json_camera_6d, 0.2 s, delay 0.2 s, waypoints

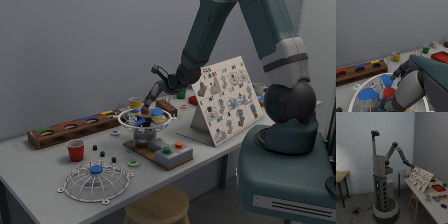R -80 -28 1191, -66 70 29, 2 -37 93, 32, tips 15 14 124, 15 80 125, 6 43 74. Base. Camera 580, 2 -93 -37
{"arm": {"position": [-0.080, -0.028, 1.191], "rotation": [-0.754, -0.617, -0.224, 0.024, -0.367, 0.930], "gripper": 0.032, "thumb": [0.015, 0.014, 0.124], "index": [0.015, 0.080, 0.125], "middle": [0.006, 0.043, 0.074]}, "base": [0.000, 0.000, 0.000]}

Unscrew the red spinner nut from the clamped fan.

{"arm": {"position": [-0.078, -0.010, 1.200], "rotation": [-0.754, -0.617, -0.226, 0.025, -0.370, 0.929], "gripper": 0.033, "thumb": [0.015, 0.014, 0.124], "index": [0.015, 0.080, 0.125], "middle": [0.006, 0.043, 0.073]}, "base": [0.000, 0.000, -0.001]}
